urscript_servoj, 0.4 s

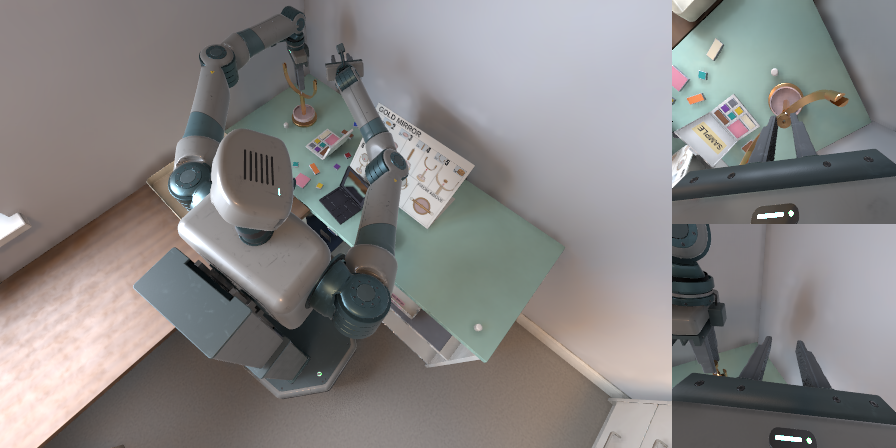R joints 75 -18 -65 48 29 -36 28, 836 360 321, 70 62 -35, 68 -73 6, 45. L joints 94 43 -100 49 98 -87 153, 747 502 194, -1 -1 -100, 55 84 -2, 25. Torso joints 704. Base. Camera -66 -281 1110, 36 27 -89, 59 -81 0
servoj([1.3049, -0.3173, -1.1347, 0.8383, 0.4999, -0.6278, 0.4914]) # right
rq_move(165) # right
servoj([1.6377, 0.7442, -1.7442, 0.8593, 1.7037, -1.5132, 2.6684]) # left
rq_move(206) # left
set_torso([0.704])
set_base([0.000, 0.000, 0.0000])

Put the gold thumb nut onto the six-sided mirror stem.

servoj([1.3047, -0.3167, -1.1346, 0.8401, 0.5002, -0.6282, 0.4916]) # right
servoj([1.6250, 0.7404, -1.7460, 0.8543, 1.6916, -1.4905, 2.6860]) # left
rq_move(235) # left
set_base([0.000, 0.000, 0.0001])
